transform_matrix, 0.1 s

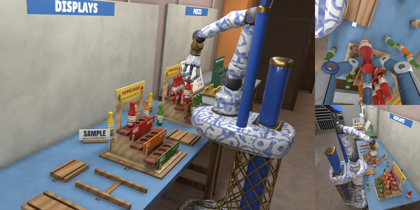R 312 -41 326, 13 -4 -99, 98 -16 13, 18, tips 0 -17 146, 15 8 146, -15 9 145. Base. Camera -299 1527 715, 43 -84 -32, -87 -48 9
matrix: 0.160 0.979 0.126 0.312 0.987 -0.157 -0.035 -0.041 -0.015 0.130 -0.991 0.326; gripper: 0.018; thumb: 0.000 -0.017 0.146; index: 0.015 0.008 0.146; middle: -0.015 0.009 0.145
base: 0.000 0.000 0.000

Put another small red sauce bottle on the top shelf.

matrix: 0.151 0.981 0.121 0.324 0.988 -0.150 -0.023 0.014 -0.004 0.123 -0.992 0.333; gripper: 0.003; thumb: 0.000 -0.007 0.141; index: 0.001 0.001 0.138; middle: -0.001 0.001 0.137
